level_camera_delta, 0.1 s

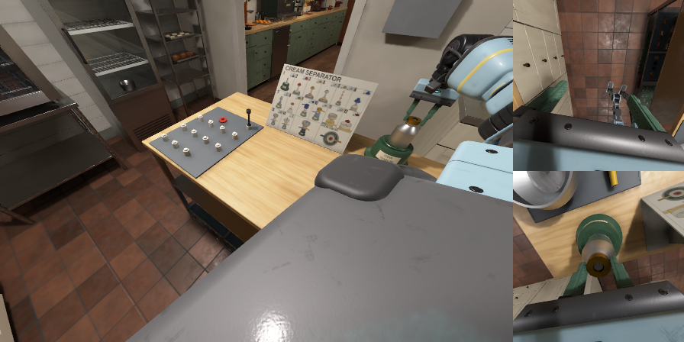R 571 333 552, 2 100 0, -75 1 66, 42. L -566 213 -43, 0 100 0, 77 0 64, 110. Base. Head -40 48. Camera 1373, 0 74 67, 100 0 0

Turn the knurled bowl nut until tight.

R500500500500519500496 L500500500 B500500500
